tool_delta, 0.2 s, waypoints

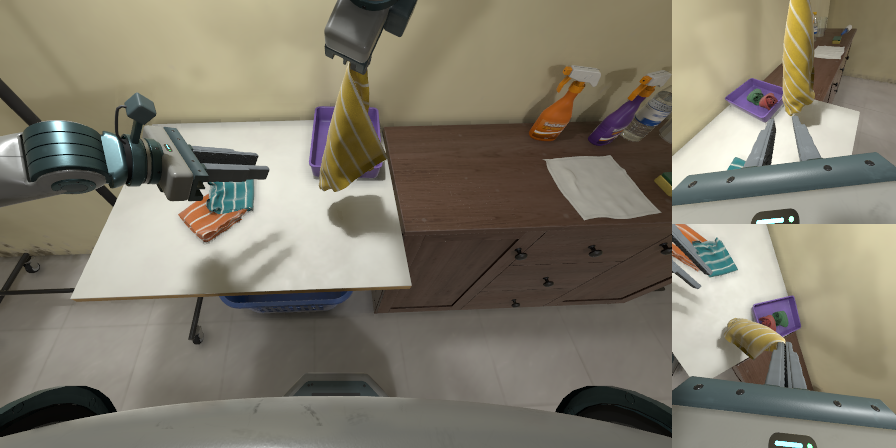R 37 231 446, 1 79 61, 42 -56 71, 2. L -148 394 392, 67 55 50, 60 0 -80, 31. Base. Head 0 56. Camera 1444, 0 83 56, 100 0 0

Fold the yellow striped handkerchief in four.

R502502501503499520498 B500500500 E501499
